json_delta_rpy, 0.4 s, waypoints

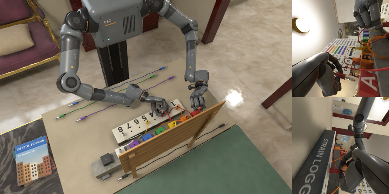R 577 40 924, 91 -1 -42, 15 94 30, 0, tips 16 35 107, 25 54 109, 6 45 63, -13 42 57. L 679 181 1022, 90 -25 -35, -3 77 -64, 0, tips 8 -36 107, 24 -53 111, 6 -46 63, -14 -44 56. Base. Camera 931 -297 1896, -44 26 -86, 47 88 3

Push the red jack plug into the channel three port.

{"right": {"position": {"x": -7.3, "y": -2.7, "z": 7.5}, "rotation": {"roll": -0.2, "pitch": 0.0, "yaw": 0.0}, "grip": 0.15, "thumb": {"thumb_x": 1.9, "thumb_y": -10.6, "thumb_z": 0.9}, "index": {"index_x": 1.1, "index_y": 12.8, "index_z": -0.2}, "middle": {"middle_x": 0.0, "middle_y": -1.2, "middle_z": 10.9}, "ring": {"ring_x": 0.2, "ring_y": -1.6, "ring_z": 9.8}}, "left": {"position": {"x": 0.7, "y": -0.2, "z": 0.0}, "thumb": {"thumb_x": 9.6, "thumb_y": -12.0, "thumb_z": -4.9}, "index": {"index_x": -1.0, "index_y": 13.4, "index_z": -9.1}, "middle": {"middle_x": 0.0, "middle_y": 0.0, "middle_z": 0.1}, "ring": {"ring_x": 0.0, "ring_y": 0.0, "ring_z": 0.1}}}
